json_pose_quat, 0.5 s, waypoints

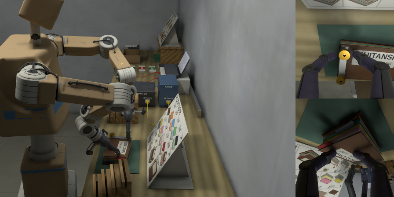R 313 -15 65, 54 36 -76, -55 83 0, 34, tips 0 -26 146, 0 25 147. L 394 105 78, 0 0 -100, -13 -99 0, 33, tips 0 25 146, 0 -25 146. Base. Camera 192 -1340 859, 19 91 -37, 98 -19 2
{"right": {"position": [0.313, -0.015, 0.065], "rotation": [0.330, -0.269, 0.899, 0.100], "gripper": 0.034, "thumb": [0.000, -0.026, 0.146], "index": [0.000, 0.025, 0.147]}, "left": {"position": [0.394, 0.105, 0.078], "rotation": [0.000, -0.998, 0.066, 0.000], "gripper": 0.033, "thumb": [0.000, 0.025, 0.146], "index": [0.000, -0.025, 0.146]}, "base": [0.000, 0.000, 0.000]}

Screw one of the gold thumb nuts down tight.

{"right": {"position": [0.312, -0.015, 0.060], "rotation": [0.327, -0.270, 0.900, 0.098], "gripper": 0.040, "thumb": [0.000, -0.028, 0.146], "index": [0.000, 0.030, 0.149]}, "left": {"position": [0.394, 0.106, 0.078], "rotation": [-0.001, -0.885, -0.466, 0.002]}}
